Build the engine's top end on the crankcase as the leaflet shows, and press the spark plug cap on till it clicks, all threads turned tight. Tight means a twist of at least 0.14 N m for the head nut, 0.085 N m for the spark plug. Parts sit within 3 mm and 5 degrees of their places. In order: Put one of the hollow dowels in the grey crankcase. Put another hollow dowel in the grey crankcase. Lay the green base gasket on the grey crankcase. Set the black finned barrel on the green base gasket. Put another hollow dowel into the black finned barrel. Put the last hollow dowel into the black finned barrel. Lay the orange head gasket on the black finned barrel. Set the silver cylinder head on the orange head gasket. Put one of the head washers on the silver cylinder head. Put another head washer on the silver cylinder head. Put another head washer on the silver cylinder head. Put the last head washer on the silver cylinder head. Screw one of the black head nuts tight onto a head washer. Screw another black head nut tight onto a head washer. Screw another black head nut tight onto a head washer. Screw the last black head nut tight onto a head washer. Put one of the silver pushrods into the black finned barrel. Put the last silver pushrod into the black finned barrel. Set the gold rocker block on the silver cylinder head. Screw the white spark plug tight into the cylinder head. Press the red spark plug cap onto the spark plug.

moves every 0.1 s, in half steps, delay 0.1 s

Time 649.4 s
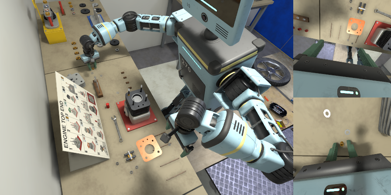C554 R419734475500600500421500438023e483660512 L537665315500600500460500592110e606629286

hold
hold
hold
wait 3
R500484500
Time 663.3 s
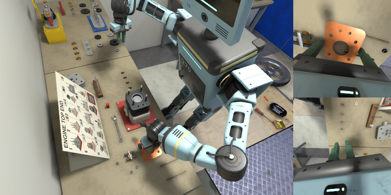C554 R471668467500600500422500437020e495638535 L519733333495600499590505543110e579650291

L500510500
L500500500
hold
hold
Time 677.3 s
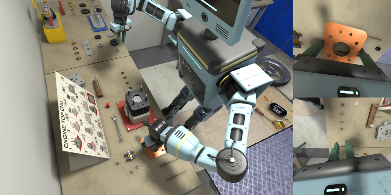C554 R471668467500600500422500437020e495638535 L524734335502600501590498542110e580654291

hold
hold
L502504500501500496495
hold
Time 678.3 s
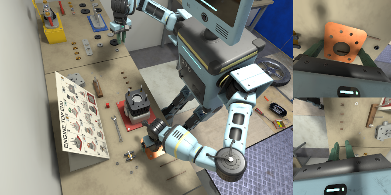C554 R471668467500600500422500437020e495638535 L524734335505600501590495543108e580654291

L500486500
L498478500
L500480500
L500484500
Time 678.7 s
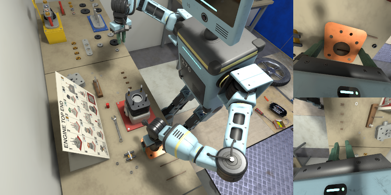C554 R471668467500600500422500437020e495638535 L525730336506600501590494543108e580652291

L500490500
hold
hold
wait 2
L500482500502504500500
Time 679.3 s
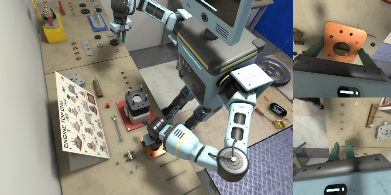C554 R471668467500600500422500437020e495638535 L525729335506600501590494543108e580652291

L500460500502510500500
L498434501500524500500
L499418504498540500500
L498418510500550500500e498458501
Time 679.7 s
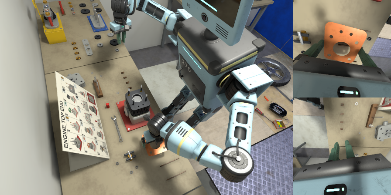C554 R471668467500600500422500437020e495638535 L524716336505600501596495526108e581647290

L497428514500556500500e493460502
L495438521500558500500e486468507
L495446528500560500500e484478506
L492448533500560502500e479474511
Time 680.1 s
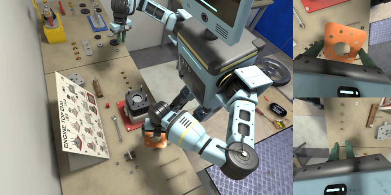C554 R471668467500600500422500437020e495638535 L523702340505600498598495483108e579639291

L495458536500558500500
L492456541502560500500
L492460543502560500500
L491460545501560502500
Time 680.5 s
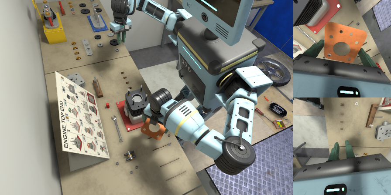C554 R471668467500600500422500437020e495638535 L522693348503600497581496442108e573635294

L491462547502560500500
L490464549500560500500
L490466549500558500500e465480525
L492466550502558500500e467478527
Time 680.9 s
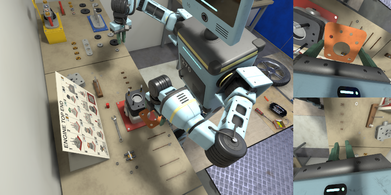C554 R471668467500600500422500437020e495638535 L520686359502600497548496412108e566632299

L490468549502558500500e467484527
L492470550502560500500e466486529
L490470549502560500500
L491474547502558500500
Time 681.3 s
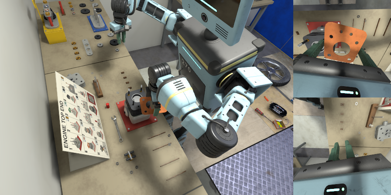C554 R471668467500600500422500437020e495638535 L518679369500600497505497400108e558628305

L493476548502558500500
L494480544500560500500
L493482539500560500500
L493486537502558499500
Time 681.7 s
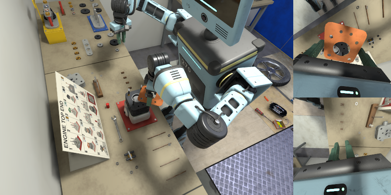C554 R471668467500600500422500437020e495638535 L516674379499600498461498408108e552627312

L496490534502558499500
L495496528500558500500
L497500522500558500500e486504515
L498510516502556500500e492508508
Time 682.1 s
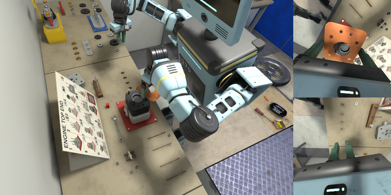C554 R471668467500600500422500437020e495638535 L515673385500600499426499433108e547628316

L498518510502552500500
L499520504500540500500
L500516502500526500500
L500508500500512500500
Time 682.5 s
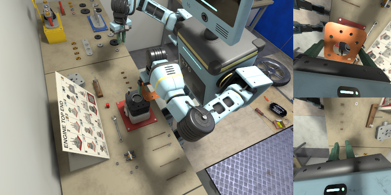C554 R471668467500600500422500437020e495638535 L515677386500600500409499459108e546632317

hold
hold
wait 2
L494500501
L484502500502500499500
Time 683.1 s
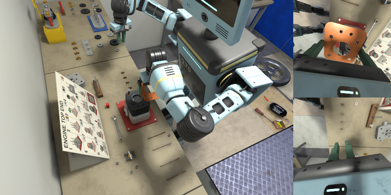C554 R471668467500600500422500437020e495638535 L515677386500600500408499460108e546632317

L469508501505500497500
L457510500505500497500
L449512500507500498500
L447514499507500498500
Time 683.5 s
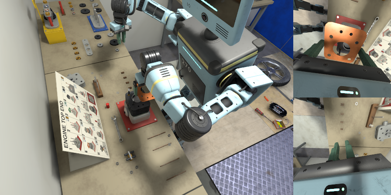C554 R471668467500600500422500437020e495638535 L507679386502600503408503460108e544635319

L461516499
L480514499502500499500
L492508500
hold
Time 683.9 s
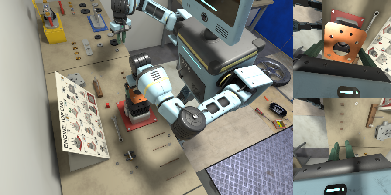C554 R471668467500600500422500437020e495638535 L500682386503600506409506460108e543637320

hold
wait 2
L502500500
L500502502
L500506502
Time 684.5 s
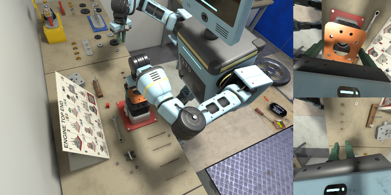C554 R471668467500600500422500437020e495638535 L500683386503600506409505460108e543637320

L500508500
L500510500
L500510500
L502508500
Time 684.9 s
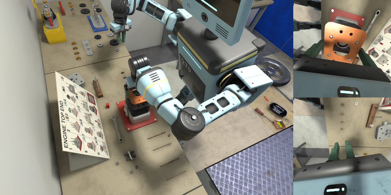C554 R471668467500600500422500437020e495638535 L500685386503600506409506460108e542639320

hold
hold
hold
L498506500500500502500
L498516500497500503500
